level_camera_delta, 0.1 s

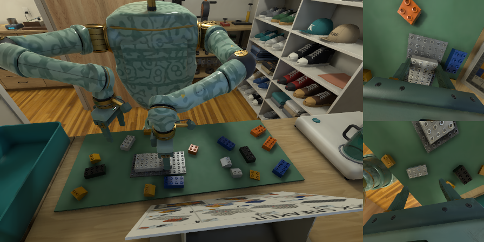R -240 431 447, 0 100 0, -23 0 -97, 77. L -49 481 364, 0 100 1, 7 0 -100, 62. Base. Camera 1366, 0 65 76, 100 0 0

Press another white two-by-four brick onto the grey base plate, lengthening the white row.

R500500500 L500505500500500500490
